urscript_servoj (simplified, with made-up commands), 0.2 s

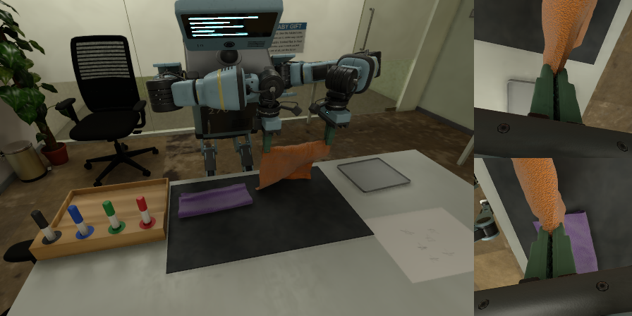R joints 133 2 -87 82 100 -95 -9, 485 62 945, 0 0 -100, 100 -1 0, 3. L joints 146 56 -102 110 104 -92 144, 480 282 945, -1 1 -100, -100 -1 1, 3. Torso joints 325. Base. Camera 1128 -147 1351, -82 14 -55, 18 98 -2
right: servoj([2.3300, 0.0354, -1.5192, 1.4278, 1.7512, -1.6567, -0.1602])
right: rq_move(249)
left: servoj([2.5422, 0.9709, -1.7867, 1.9263, 1.8236, -1.6141, 2.5158])
left: rq_move(249)
set_torso([0.325])
set_base([0.000, 0.000, 0.0000])

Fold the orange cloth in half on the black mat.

right: servoj([2.2862, 0.0062, -1.5432, 1.2997, 1.7025, -1.6380, -0.2643])
right: rq_move(243)
left: servoj([2.4757, 0.9136, -1.7949, 1.8103, 1.7771, -1.5734, 2.4534])
left: rq_move(243)
